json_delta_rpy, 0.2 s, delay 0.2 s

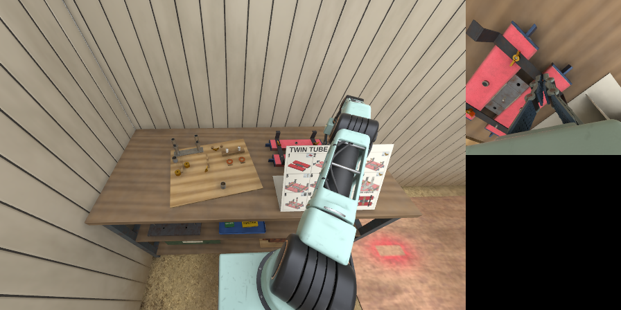R 611 -383 59, 0 1 -100, -50 -86 -1, 3. Base. Head -2 48. Camera -1 132 728, 66 -2 -75, -3 -100 0

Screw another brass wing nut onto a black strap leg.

{"arm": {"position": {"x": -6.0, "y": -2.4, "z": 0.0}, "rotation": {"roll": 0.0, "pitch": 0.3, "yaw": -24.6}, "grip": 0.00}}
